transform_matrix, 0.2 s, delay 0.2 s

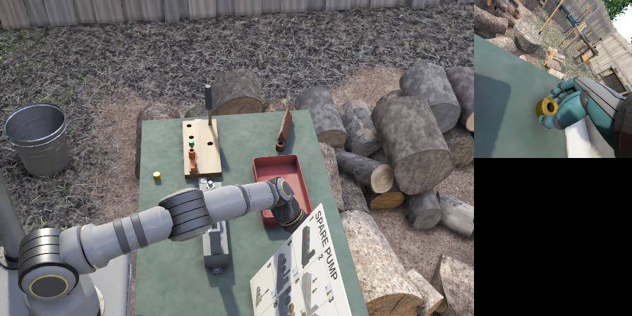R 608 201 16, -1 0 -100, 87 -50 -1, 31, tips 13 16 104, 20 60 105, 5 59 105. Base. Camera 351 -682 1194, 6 73 -68, 100 -9 -1
matrix: 0.499 0.866 -0.007 0.608 0.866 -0.499 0.002 0.201 -0.002 -0.007 -1.000 0.016; gripper: 0.031; thumb: 0.013 0.016 0.104; index: 0.020 0.060 0.105; middle: 0.005 0.059 0.105
base: 0.000 0.000 0.000

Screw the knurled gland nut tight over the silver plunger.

matrix: 0.499 0.866 -0.008 0.608 0.866 -0.499 0.002 0.201 -0.002 -0.008 -1.000 0.045; gripper: 0.016; thumb: 0.014 0.036 0.099; index: 0.019 0.052 0.103; middle: 0.005 0.049 0.102
